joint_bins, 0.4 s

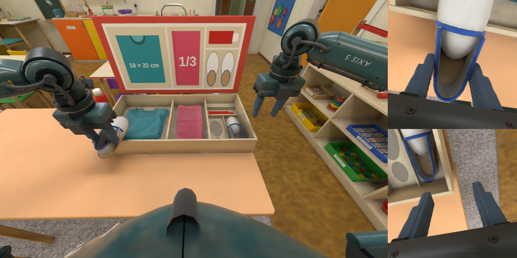R joints 97 53 -85 103 -84 99 -128, 456 -251 166, 1 0 -100, -3 -100 0, 51. L joints 108 61 -100 122 -83 88 -123, 390 238 138, 7 -1 -100, -7 -100 0, 43. Torso joints 259. Base. Head -3 45. Camera 110 -4 450, 71 -4 -71, -5 -100 0

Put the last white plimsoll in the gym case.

130 149 132 144 132 133 123 119 126 81 129 111 132 121 158 88 128 128 128 128 128 128
